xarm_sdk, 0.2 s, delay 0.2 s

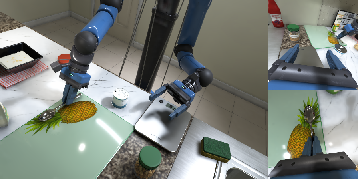R 768 16 32, 42 0 -91, 0 -100 0, 9. L 611 322 86, 88 -36 -30, -38 -93 0, 94. Camera 1090 381 549, -70 -26 -66, -50 84 19
right.set_servo_cartesian([767.8, 15.8, 32.0, 180.0, -25.1, -0.1])
right.set_gripper_position(77)
left.set_servo_cartesian([610.8, 322.0, 86.2, -180.0, -72.3, -22.1])
left.set_gripper_position(850)

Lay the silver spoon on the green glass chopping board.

right.set_servo_cartesian([767.8, 15.8, 25.0, 180.0, -25.2, -0.1])
right.set_gripper_position(285)
left.set_servo_cartesian([610.4, 321.6, 85.9, -179.9, -72.3, -22.2])
